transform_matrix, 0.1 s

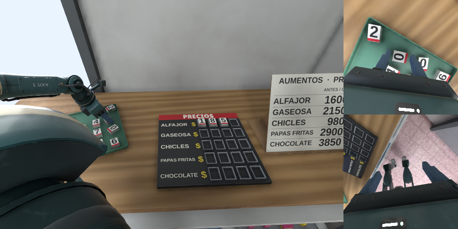R 396 -129 273, 0 0 -100, 0 -100 0, 110. L 332 622 30, 38 -6 -92, -17 -98 -1, 52. Base. Head 40 40. Camera 94 55 508, 59 49 -64, 64 -77 0
right matrix: 1.000 -0.001 0.000 0.396 -0.001 -1.000 0.001 -0.129 0.000 -0.001 -1.000 0.273; gripper: 0.110
left matrix: 0.908 -0.174 0.380 0.332 -0.163 -0.985 -0.062 0.622 0.385 -0.006 -0.923 0.030; gripper: 0.052
base: 0.000 0.000 0.000
head: 0.699 0.700

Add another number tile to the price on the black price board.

right matrix: 1.000 -0.002 0.000 0.396 -0.002 -1.000 0.001 -0.129 0.000 -0.001 -1.000 0.273
left matrix: 0.909 -0.174 0.379 0.332 -0.163 -0.985 -0.061 0.622 0.384 -0.006 -0.923 0.025
